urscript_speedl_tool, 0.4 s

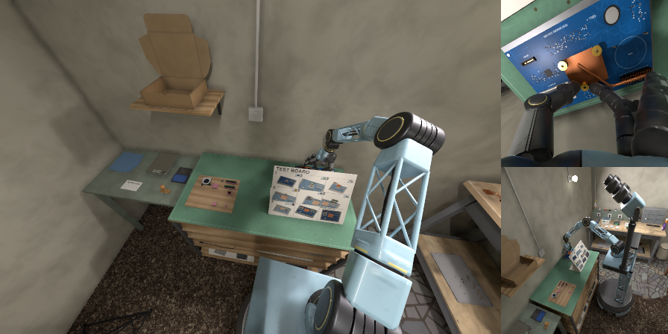R 474 856 752, -1 100 0, -82 -1 57, 15, tips 0 -20 176, 30 110 169, 0 18 179, -30 107 170. Base. Head 15 48. Camera 1741, 0 74 67, 100 0 0

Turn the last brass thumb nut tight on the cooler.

speedl(in_tool([0.000, 0.000, 0.000, 0.00, 0.00, 0.00]), a=5)
rq_move(217)
set_thumb([0.000, -0.010, 0.000])
set_index([0.000, 0.012, -0.012])
set_middle([0.000, 0.010, 0.000])
set_ring([0.000, 0.019, -0.012])
set_base([0.000, 0.000, 0.000])
set_head([0.00, 0.00])
